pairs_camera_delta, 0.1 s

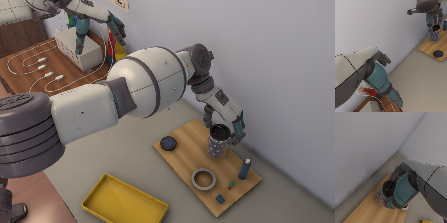R 165 57 874, 0 67 74, 80 45 -41, 65, tips 21 14 153, 30 100 155, 5 100 155. L -221 -219 928, 0 68 74, -92 29 -26, 119, tips 21 14 152, 30 -130 154, 6 -130 154. Camera 809, 0 -68 -74

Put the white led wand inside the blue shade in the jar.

R: position x=+0 y=+0 z=+0 grip=+6 thumb thumb_x=+0 thumb_y=-3 thumb_z=+0 index index_x=+0 index_y=+4 index_z=+0 middle middle_x=+0 middle_y=+3 middle_z=+0 | L: position x=+0 y=+0 z=+0
